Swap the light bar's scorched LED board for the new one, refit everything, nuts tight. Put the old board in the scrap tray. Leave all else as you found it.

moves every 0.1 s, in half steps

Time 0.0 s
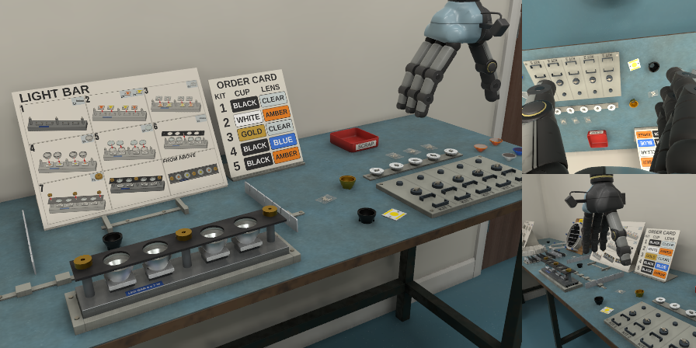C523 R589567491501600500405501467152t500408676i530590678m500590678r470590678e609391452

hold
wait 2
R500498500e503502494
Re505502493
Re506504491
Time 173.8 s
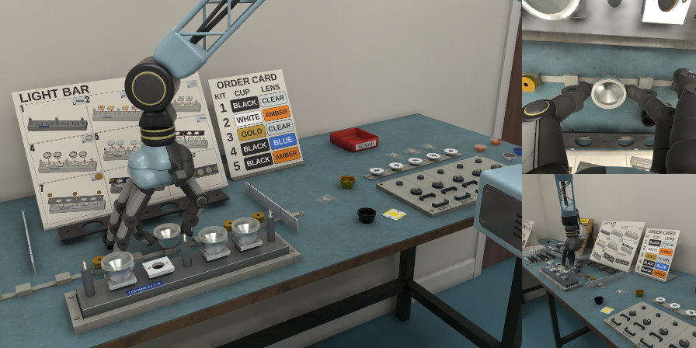C523 R450618462498600499412498453050t500462676i530599675m500535678r470596676e543478458

Rt500491500i500513492m500509500r500515492
Rt500493500i500515490m500508500r500520488
Rt500496500i500515490m500504500r500520487
Rt500499500i500515489r500514490
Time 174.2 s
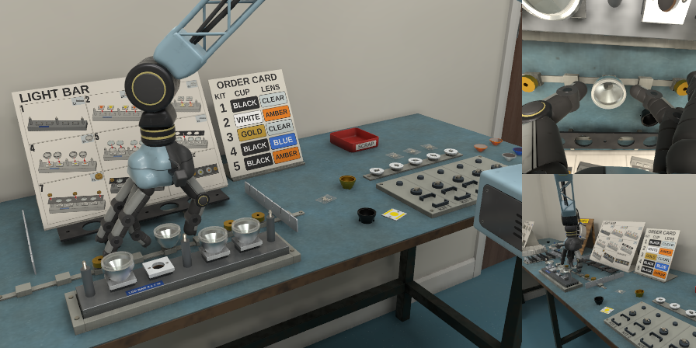C523 R450618462498600499412498453064t500455676i530614665m500542678r470616664e543478458

Ri500511491r500510492
R500488500i500507494r500506495
R500464500i500502498r500503497
R500434498500498500500i500505496r500504496e524468500
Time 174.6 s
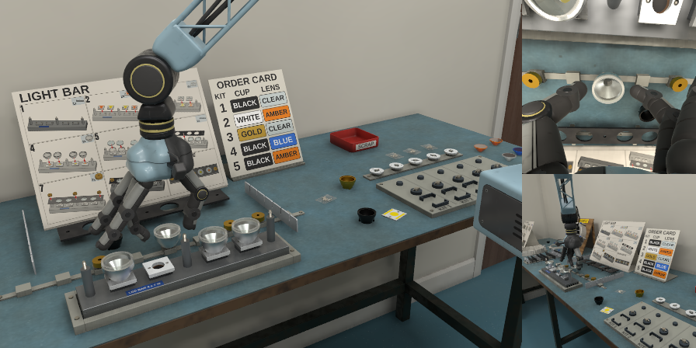C523 R450613462498600499412498453064t500455676i530620661m500542678r470621660e544477458

R501408496500494500500
R503410482500474500500r500505496
R503438460500440500500i500501499r500503497
R503470442500412500500r500503497
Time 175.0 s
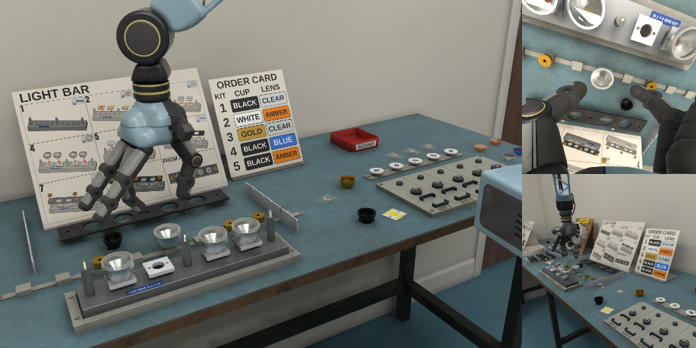C523 R451598456498600499430498428064t500455676i530625657m500542678r470624658e550468457

R503490434500400498500
R503498432500398500500
R505500434500402500500
R505502442500414500500e495522515
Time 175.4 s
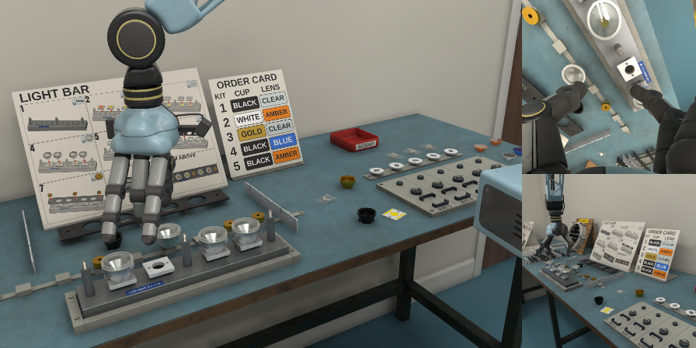C523 R451597442500600498497498400064t500455676i530625657m500542678r470625657e551471460

R502504450500426500500
R501508460500438500500
R504512466500450500500
R502528474500464500500
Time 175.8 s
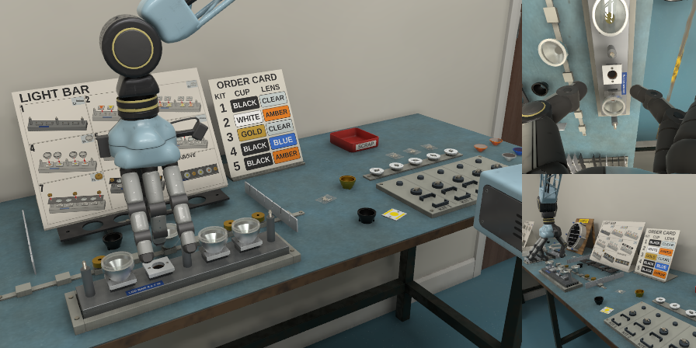C523 R451599434501600498540498408064t500455676i530625657m500542678r470625657e549475462

R501548484498478500500
R501562492498490500500
R500562498
R502552500
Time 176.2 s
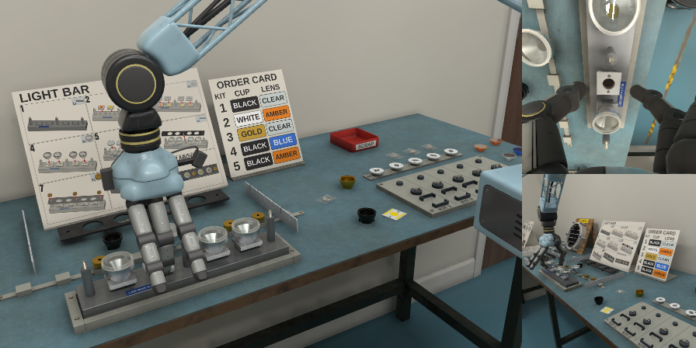C523 R451612432501600498546497411064t500455676i530625657m500542678r470625657e545482463

R500538500
R502522500
hold
hold
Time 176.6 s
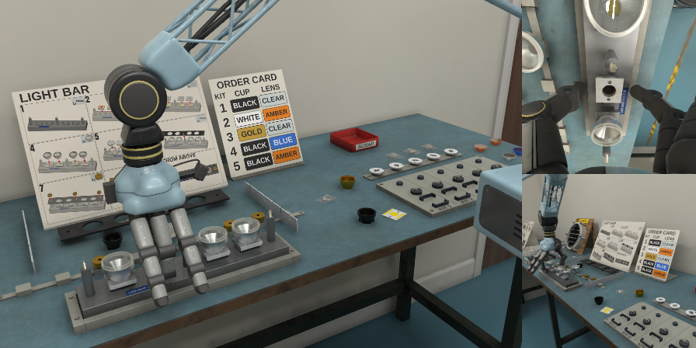C523 R452616432501600498546497411064t500455676i530625657m500542678r470625657e543484463

hold
Rt500503500m500497500
Rt500507500m500493500
Rt500510500m500490500
Rt500512500m500489500
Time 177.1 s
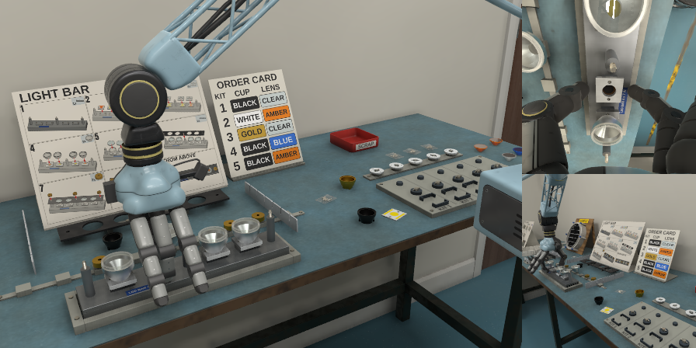C523 R452616432501600498546497411053t500460676i530625657m500537678r470625657e543484463

R500500500t500512500m500488500
Rt500501500m500498500
Rt500507498i500497503m500489497r500496504
Rt500512496i500493506m500479493r500493506
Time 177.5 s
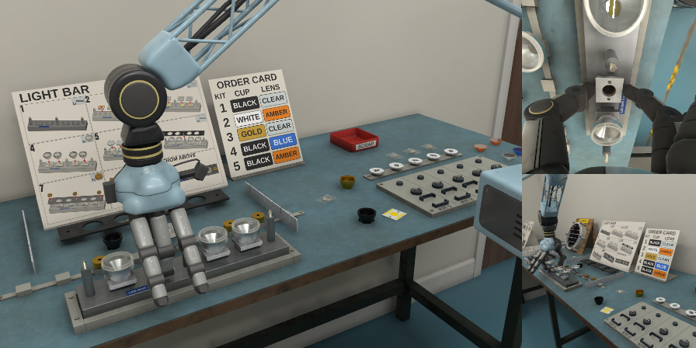C523 R451616432501600498546497411038t500468676i530624657m500529678r470624657e543484463

Rt500518494i500493506m500471489r500493506
Ri500492506m500473490r500492506
R500496500t500518494i500492506m500472489r500492506
R500492500t500518495i500492506r500492506
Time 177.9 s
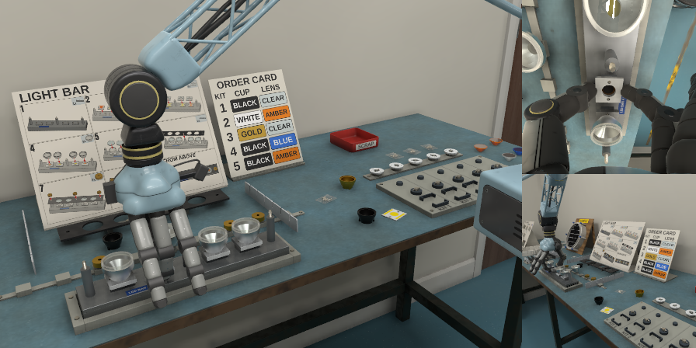C523 R452616432501600498546497411034t500470675i530615665m500527677r470615665e543484463

R500490500i500492505r500492505
R500486500i500492505r500492505
R500490500i500492505r500492505
Ri500492505r500492505
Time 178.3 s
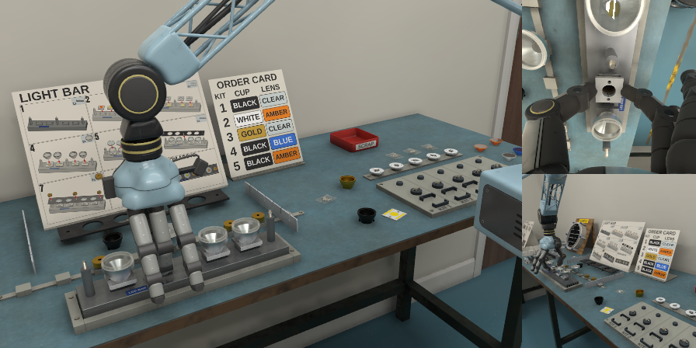C523 R451614432501600498546498411034t500470675i530606671m500527677r470605671e544483463

hold
hold
R502478500e508492503
R500452500e516480503
